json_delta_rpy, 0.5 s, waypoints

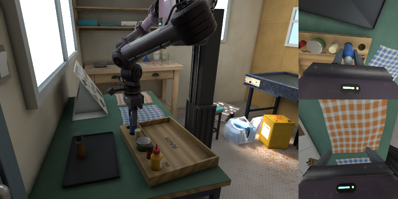R 271 -264 100, 0 0 -100, -100 5 0, 110. L 341 223 99, 0 0 -100, 12 -99 0, 33. Base. Camera 467 934 460, -25 -90 -35, -96 27 0

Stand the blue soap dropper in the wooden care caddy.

{"right": {"position": {"x": 0.3, "y": -0.1, "z": -0.1}}, "left": {"position": {"x": 0.5, "y": -0.1, "z": -12.3}, "rotation": {"roll": -0.1, "pitch": 0.0, "yaw": 0.0}, "grip": 0.20}}
